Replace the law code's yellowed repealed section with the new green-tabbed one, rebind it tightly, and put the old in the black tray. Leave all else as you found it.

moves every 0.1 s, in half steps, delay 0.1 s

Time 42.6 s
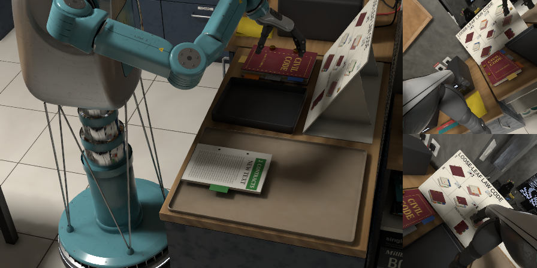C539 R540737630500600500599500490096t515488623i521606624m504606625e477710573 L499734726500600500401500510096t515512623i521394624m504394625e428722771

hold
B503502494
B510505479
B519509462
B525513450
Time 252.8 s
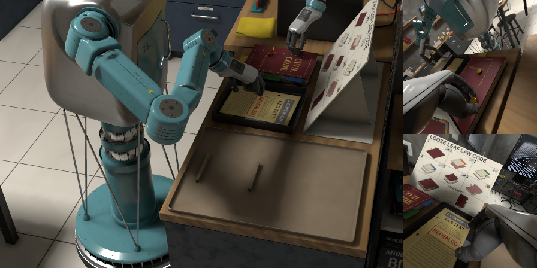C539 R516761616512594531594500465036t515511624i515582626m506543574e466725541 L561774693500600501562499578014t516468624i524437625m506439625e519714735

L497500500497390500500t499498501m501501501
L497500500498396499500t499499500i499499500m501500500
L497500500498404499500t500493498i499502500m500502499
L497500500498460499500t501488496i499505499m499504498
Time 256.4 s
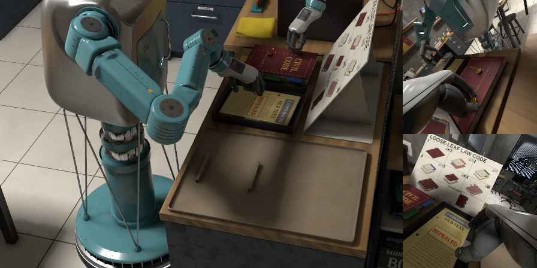C539 R517761616512594531594500465036t515511624i515582626m506543574e466725541 L561774693500600499577500564010t516465624i524439625m506440624e518714736

L498498499502612501500
L498498499501612498500e518484432
L498498499501612498500
L500496500503604500500t499490497i499504499m500503499
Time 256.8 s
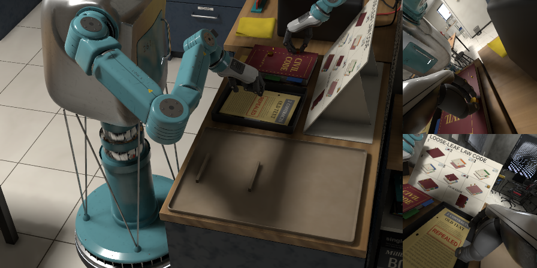C539 R517761616512594531594500465036t515511624i515582626m506543574e466725541 L561774692500600499599499487010t517465624i524440625m507441624e524712717

L500498500502530501500t500496499i500501500m500501500
L500498503500444500500t500501500i500499500m500499500
L500498503501400498500t500501500e495506527
L499500502503390500500t500501500i500499500m500499500
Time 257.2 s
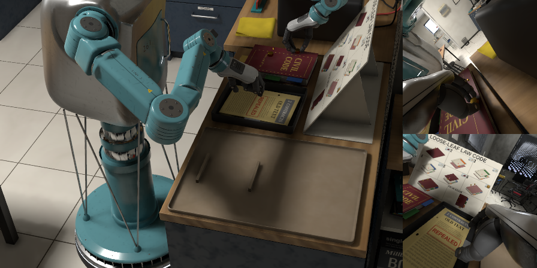C539 R516761616512594531594500465036t515511624i515582626m506543574e466725541 L561774692500600499599500486013t516467624i524438625m507439625e525711714

L499500502500388500500i500499500
L500500503499388502500e470506595
L500500503499388502500
L499500502500388500500i500502500m500500499
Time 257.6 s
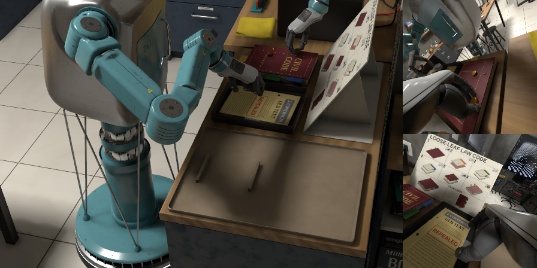C539 R516761617512594531594500465036t515511624i515582626m506543574e466725541 L561774693500600500578500562015t516468624i524437625m507438625e521713729

L497500500498390499500e440490609
L497498500498390499500t499499500i500500501m500502500
L497498500498394499500i500499500m500500501
L497500500498400499500t500493498i499502499m500502499
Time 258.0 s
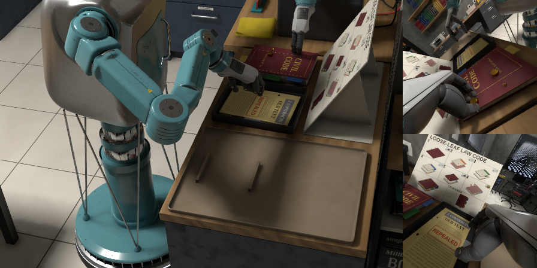C539 R516761616512594531594500465036t515511624i515582626m506543574e466725541 L561774693500600501508499600014t516467624i524438625m507439625e510711751

L497500500498428499500t501488496i499505498m499505498
L498500499496466499500t501487496i499506498
Lm500506498
Lm500505498
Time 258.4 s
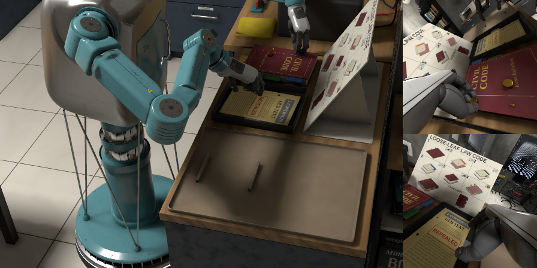C539 R516761616512594531594500465036t515511624i515582626m506543574e466725541 L561774693500600500466500594010t515465623i524439625m506440624e502709760

L500498497
L500500497501526498500
L501500498501564498500
L501500498500590500500
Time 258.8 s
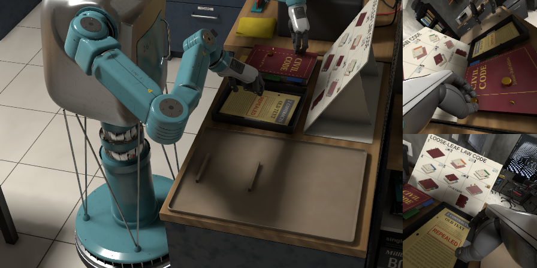C539 R516761617512594531594500465036t515511624i515582626m506543574e466725541 L561774693500600500479500598010t515465623i524439624m506440624e502709759

L501500498499604502500
L500500497500610500500
L500500497500612500500
L500500497502614501500e558496387
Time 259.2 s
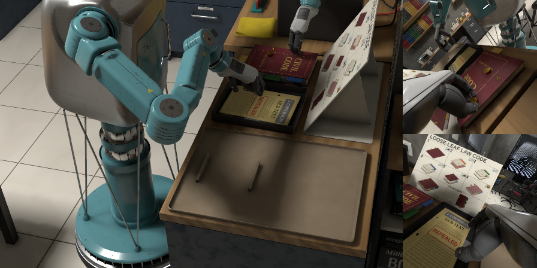C539 R516761616512594531594500465036t515511624i515582626m506543574e466725541 L561774693501600499552500585010t515465623i524439625m506440624e513714745

L500500497502614501500
L500498497502612501500
L498498499502612501500
L498498499503612500500e515484439
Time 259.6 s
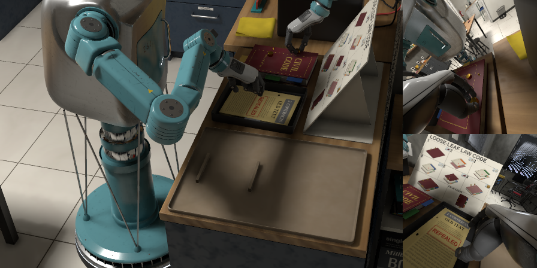C539 R516761616512594531594500465036t515511624i515582626m506543574e466725541 L562774693500600499598500520010t516465624i524439625m506440624e523713722

L498500499501612498500
L498498499502580501500t500493498i499503499m500503499
L499498502502496501500t500499500i500501500m500501500e501494496
L500500503503422500500t500501500i500499500m500499500e498502512
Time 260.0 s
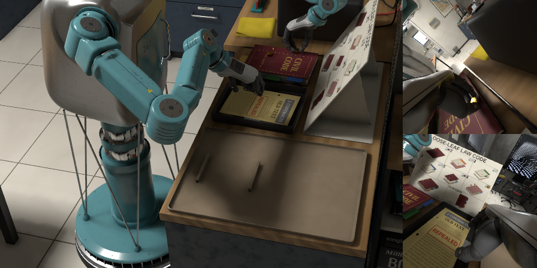C539 R516761616512594531594500465036t515511624i515582626m506543574e466725541 L561774692500600499591500459010t516465624i524439625m506440624e525711714

L500500503501392498500t500501500i500499500m500498500
L500500503500390500500
L499500502500390500500e476506584
L497500503500388500500
